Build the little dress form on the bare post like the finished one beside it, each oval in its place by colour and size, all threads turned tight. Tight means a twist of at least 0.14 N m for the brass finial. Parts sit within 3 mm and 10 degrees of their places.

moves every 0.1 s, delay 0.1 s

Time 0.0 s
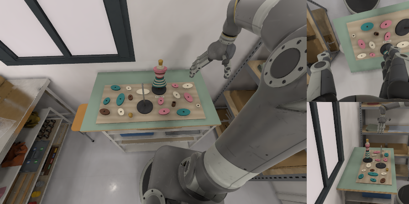C555 R575603374500600500402500519152t500408676i530590678m500590678r470590678e552517279

hold
Ri500503499r500503499
Ri500513494r500513494
Ri500520490r500520490
Ri500528483r500528483
Ri500522485r500522485
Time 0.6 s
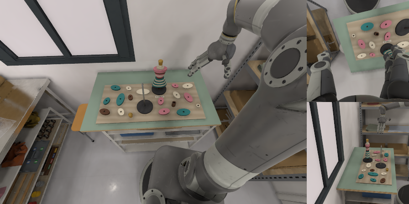C555 R575603374500600500402500519152t500408676i530606671m500590678r470606671e552517279

Ri500512491r500512491
Ri500506495r500506495
Ri500503497r500503497
Rt500501500m500499500
R498503500500502500500t500509500m500491500
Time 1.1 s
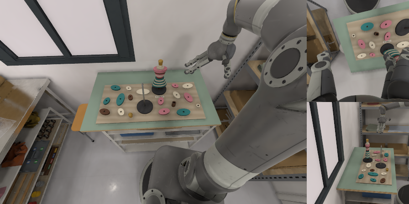C555 R575603374500600500402500519152t500407676i530623659m500590678r470623659e552517279

R495507500501506500500t500512500m500488500
R488515500502512499500t500511499m500489499
R481524500503519499500t500509499m500490499
R477531501504524498500t500508500m500489500
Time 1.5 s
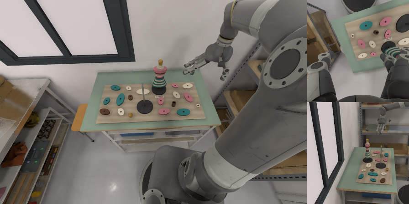C555 R572607374501600501404500529136t500418676i530621660m500578678r470621660e551517279

R475534501505526497500t500507500m500488500
R474534500506526497500t500507500m500488500
R475531500506524496500t500507500m500488500
R477528500506522494500t500507500m500488500
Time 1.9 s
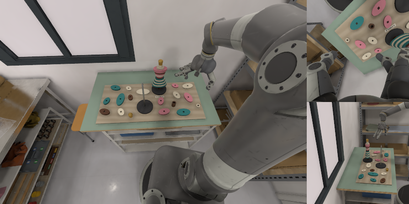C555 R562621375506600507423501563114t500427676i530621660m500564678r470621660e548517278

R478527500506521494500t500508500m500488500
R478526500506521493500t500509500m500488500
R479526500505521492500t500509500m500488500
R479527500504521492500t500510499m500488500
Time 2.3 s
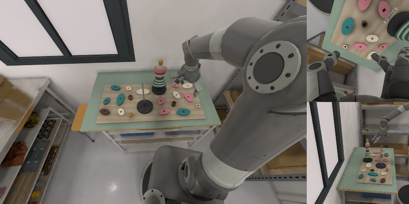C555 R552634375519598511448501586092t500435676i530621660m500550678r470621660e545518282

R479529500504522491500t500510500m500488500
R478532500503526491500t500510500m500495500
R477535501502529491500t500509500m500495500
R481536502501528492500t500511500m500496500
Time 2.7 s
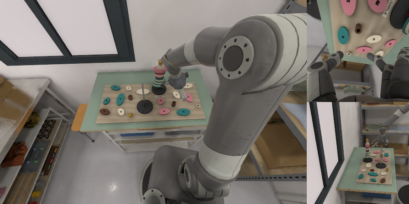C555 R543647375535593506482501598068t500446676i530621660m500537678r470621660e540522295

R486534501500524493500t500512500
R492527500500515496500t500512500m500498500
R496519500500507499500t500502499m500496499
R499509499t500508498i500501499m500486496r500501499
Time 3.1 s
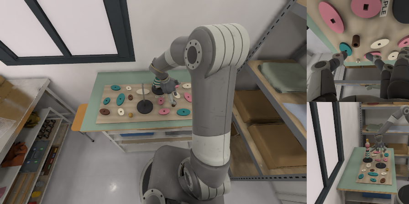C555 R537661375545589492517501599052t500458676i530621660m500534678r470621660e532533312

R501502500t500501500i500504497m500499500r500504497
Rt500509499i500502498m500491498r500502498
Rt500502501i500504496m500508502r500504496
R500501499
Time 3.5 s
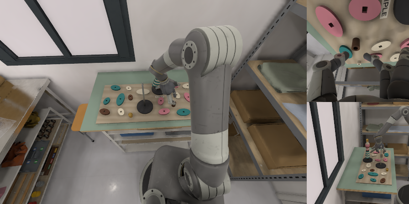C555 R536664375544589491519500598041t500463675i530622659m500527677r470622659e531534314

R500504497
R500508495
R500509496
R500509498
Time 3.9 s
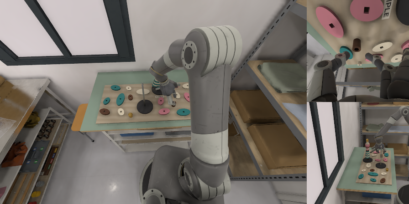C555 R536666374544589491519501598046t500464676i530625657m500533678r470624657e531534314

R500514499
R500519500t500504500m500497500
R500516500t500512500m500489500
R500510500t500512500m500488500
